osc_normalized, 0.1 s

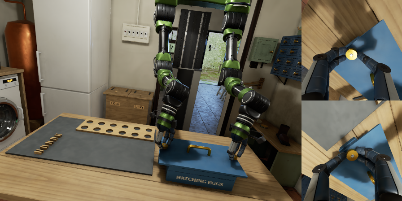R 649 -144 103, -12 8 -99, -83 53 14, 24, tips 0 -21 145, 12 20 146, -12 21 146. L 658 154 105, -9 10 -99, 68 -72 -14, 25, tips 0 22 146, 12 -20 147, -12 -20 147. Base. Camera 1277 -205 501, -95 -3 -32, -7 99 12

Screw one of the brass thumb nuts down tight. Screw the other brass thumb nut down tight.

[0.002, -0.006, 0.001, 0.000, 0.000, -0.312, 0.89, 0.000, -0.007, 0.004, 0.000, 0.000, 0.000, 0.000, 0.000, 0.000, -0.003, -0.006, 0.002, -0.002, 0.006, -0.312, 0.64, 0.000, -0.019, -0.009, 0.000, 0.000, -0.009, 0.000, 0.002, -0.007, 0.000, 0.000, 0.000]
